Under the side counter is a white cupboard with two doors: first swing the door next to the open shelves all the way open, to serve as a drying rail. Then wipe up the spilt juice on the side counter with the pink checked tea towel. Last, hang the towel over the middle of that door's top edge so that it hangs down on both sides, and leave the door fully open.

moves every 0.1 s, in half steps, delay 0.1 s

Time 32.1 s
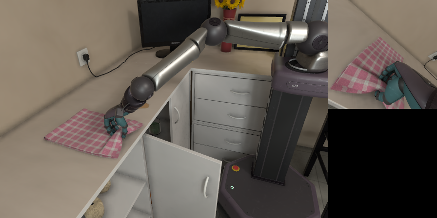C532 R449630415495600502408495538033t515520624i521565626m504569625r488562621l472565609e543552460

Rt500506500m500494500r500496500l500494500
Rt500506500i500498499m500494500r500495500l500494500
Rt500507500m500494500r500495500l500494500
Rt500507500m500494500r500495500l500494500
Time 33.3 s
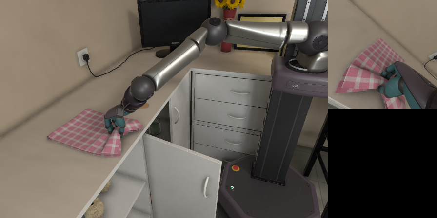C532 R449630415496600502407495538010t515535625i521562625m504560625r487552622l472552609e543552460

Rt506541476i499477490m501488495
hold
Rr501498500l500499500
Rt504539477m500488495
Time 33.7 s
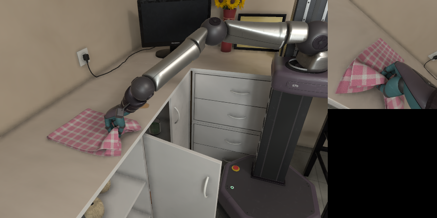C532 R449630415496600502408495538003t518539624i525558625m505558625r487555622l472556609e543552460

Ri494480491
hold
Rt504540476r500498499
hold
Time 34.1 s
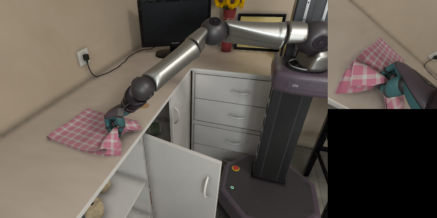C532 R449630415496600502408495538003t518539624i525558625m505557625r488555622l472555609e543552460

R507508512
R512506539499498498500
R520506572
R525506600497500495500
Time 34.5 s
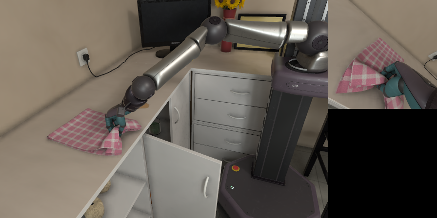C532 R451630420496600502407495537003t518540624i525558625m505557625r487554622l472555609e544550464

R527506613
R530506618
R532506620499500496500
R532506620499500496500l500499500
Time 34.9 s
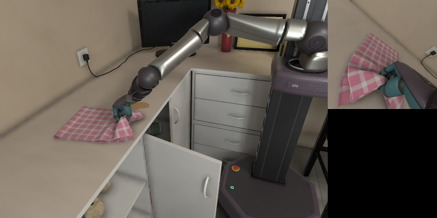C532 R454630436497600500407497537003t518540624i525558625m505557625r487554622l472555609e548547476

R532506619498502493500
R533506617
R534506611499504496500
R536506605501506496500
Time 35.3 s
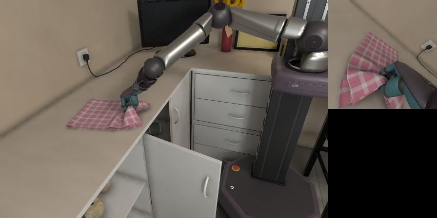C532 R459630455499600499407499538003t518540624i525558625m505557625r487554622l472554609e554543489

R539506602501506498500
R539506600501508498500
R542506598499508498500
R542506598501508498500
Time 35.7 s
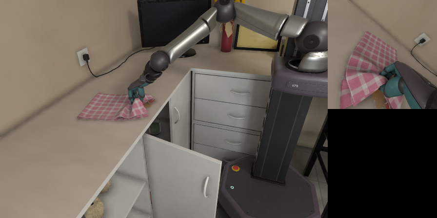C532 R465630473499600499409500541003t518540624i525558625m505557625r487554622l472554609e563539501

R546506589501510498500
R553506570501512498500
R556506540501516498500
R553506502501520498500
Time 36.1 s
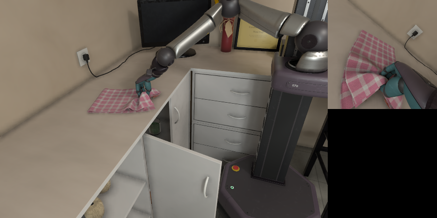C532 R473630486499600499412500547003t517540624i525558625m505557625r487554622l472554609e570536507

R536506466501526498500
R512506433501532498500
R489506412499536498500
R473506401499538498500
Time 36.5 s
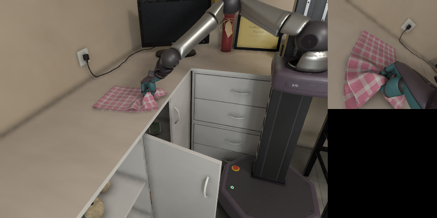C532 R476630479499600500421499561003t517540624i525558625m505557625r487555622l472554609e566533502

R470506405499536498500
R472506414501532498500
R480506435501524498500
R491506458
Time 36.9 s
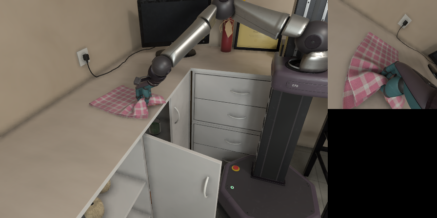C532 R471630466499600500433500574003t516540624i525558625m505557625r487555622l472554609e558536492

hold
hold
hold
R515482492498508499500
